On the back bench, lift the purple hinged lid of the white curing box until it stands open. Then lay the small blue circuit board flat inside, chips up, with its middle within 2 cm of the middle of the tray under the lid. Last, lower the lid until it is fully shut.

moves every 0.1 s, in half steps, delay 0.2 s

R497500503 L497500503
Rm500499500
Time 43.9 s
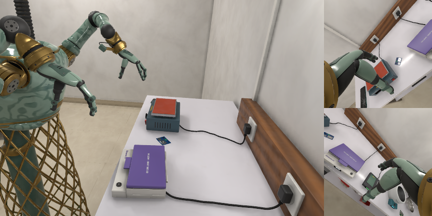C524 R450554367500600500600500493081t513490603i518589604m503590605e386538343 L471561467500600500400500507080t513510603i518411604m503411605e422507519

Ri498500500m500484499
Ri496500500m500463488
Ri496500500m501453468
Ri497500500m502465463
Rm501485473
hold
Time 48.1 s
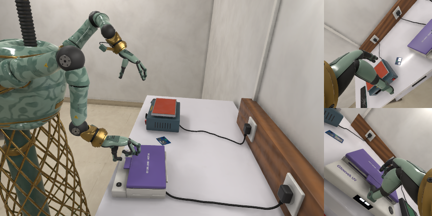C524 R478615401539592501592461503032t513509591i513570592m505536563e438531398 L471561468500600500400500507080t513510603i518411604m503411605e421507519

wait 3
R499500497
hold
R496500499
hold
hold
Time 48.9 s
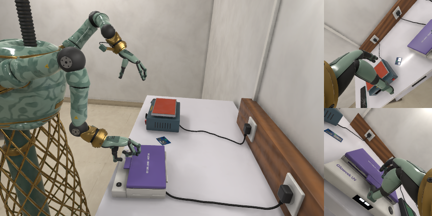C524 R478615401539592501592461503032t513509591i513570592m505536563e438531398 L471561468500600500400500507080t513510603i518411604m503411605e421507519

R504514500
R513526499
R522520498
R524508498
R515498499499502491500
R504494501499502480500
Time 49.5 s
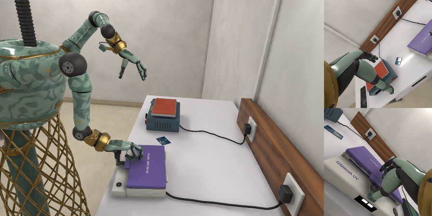C524 R482619401539592501592461503032t513509591i513570592m505536563e439535398 L471561468500600500400500507080t513510603i518411604m503411605e421507519

R497494501502500473500
R494494500501498468500
R493492497501500468500
R492492499501500468500
R494492500501500468500t499501499
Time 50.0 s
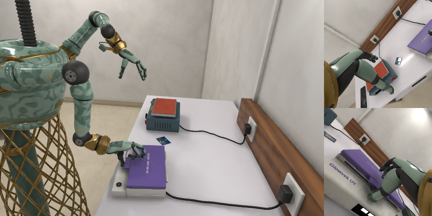C524 R484617401558581501581442502032t513508592i513570592m505536563e440543397 L471561468500600500400500507080t513510603i518411604m503411605e421507519

R492492499501500468500
R490492498500500466500
R490494498501500468500
R494496498501500479500t500504498
R496500499t500504497
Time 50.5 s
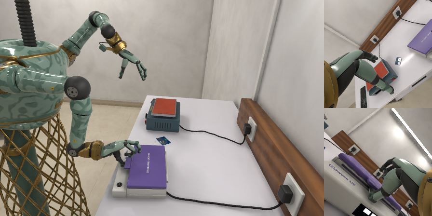C524 R483613401579561502561421502034t512506593i513570592m505536563e440554397 L471561468500600500400500507080t513510603i518411604m503411605e422507518

Rt501502498
hold
hold
R509474499500498506500
R520444499499498515500t501498500
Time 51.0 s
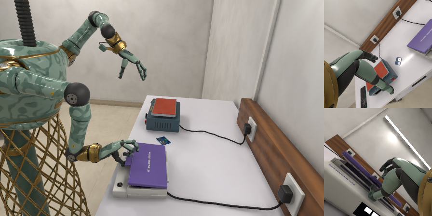C524 R482613401583556502556417501029t512511590i513570592m505536563e440556396 L471561467500600500400500507080t513510603i518411604m503411605e422507518

R532424499500500523500t500498500
R542416501499500530500t500498500
R554418503499500532500
R568428502499500532500
R580440502499500532500
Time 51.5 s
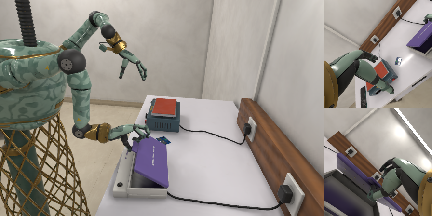C524 R493594401567574502574433502032t513509591i513570592m505536563e436525398 L471561467500600500400500507080t513510603i518411604m503411605e421507519

R588454503499500532500
R593472503499500530500
R591486502499500530500
R576498503500500523500
R555504502498500516500t499500500
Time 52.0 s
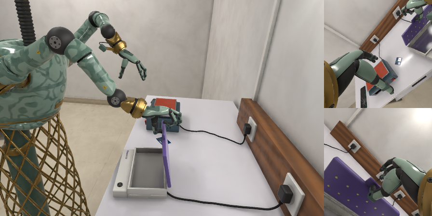C524 R517584402542591502591458503032t513509591i513570592m505536563e434521398 L471561468500600500400500507080t513510603i518411604m503411605e421507518

R527506497499500508500
hold
R494500500500500500500
hold
hold
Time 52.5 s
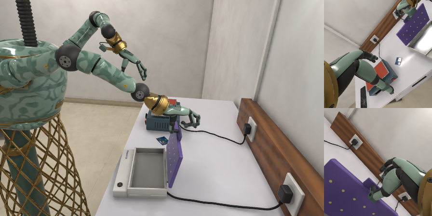C524 R525585402534594501594466503032t512509591i513570592m505536563e437529396 L471561467500600500400500507080t513510603i518411604m503411605e421507519

R496502500
hold
hold
R491500501
R491500501
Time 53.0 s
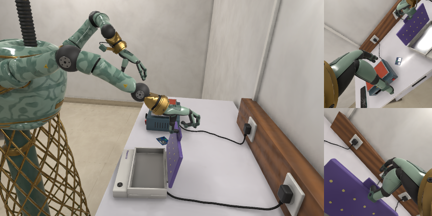C524 R525585402534594501594466503032t512509591i513570592m505536563e438529396 L471561468500600500400500507080t513510603i518411604m503411605e421507519

hold
hold
hold
hold
hold
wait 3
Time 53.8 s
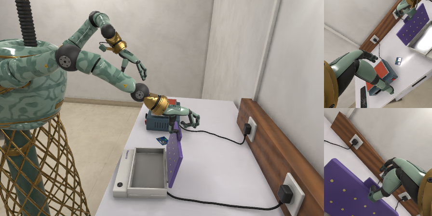C524 R525585402534594501594466503032t512509591i513570592m505536563e437529397 L471561468500600500400500507080t513510603i518411604m503411605e421507519

hold
Re505510510
Re504510512
Re503510514
Re504510517
R494500500e505510521
R493498502e503508525
R482484519
R473468543501498496500
R461478575500496494500e488470498
R454504594498494493500
R455518596500492494500
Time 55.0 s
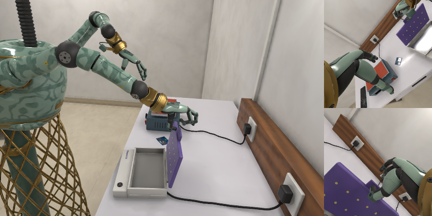C524 R522582409536593502593464504032t512509591i513570592m505536563e435523398 L471561467500600500400500507080t513510603i518411604m503411605e421507519

R461522598503492493500
R463526599501490492500
R464532595501490492500
R465546587504490491500
R467564575504488491500
